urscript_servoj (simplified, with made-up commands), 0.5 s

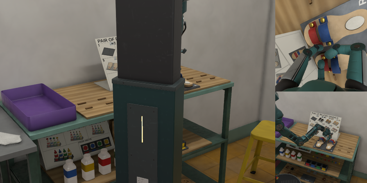R joints -22 31 93 -11 -68 -169, 626 188 81, 29 5 -95, -94 -16 -30, 10, tips 0 -1 153, 17 10 112, -17 10 113. Torso joints 584. Base. Camera -1228 -475 636, 86 40 -32, 42 -91 -1
servoj([-0.3828, 0.5391, 1.6234, -0.1989, -1.1792, -2.9443])
rq_move(238)
set_thumb([0.000, -0.001, 0.153])
set_index([0.017, 0.010, 0.112])
set_middle([-0.017, 0.010, 0.113])
set_torso([0.584])
set_base([0.000, 0.000, 0.0000])

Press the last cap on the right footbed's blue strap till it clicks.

servoj([-0.3613, 0.3845, 1.7295, -0.2083, -1.0178, -2.9426])
rq_move(239)
set_thumb([0.000, 0.000, 0.153])
set_base([0.000, 0.000, 0.0001])
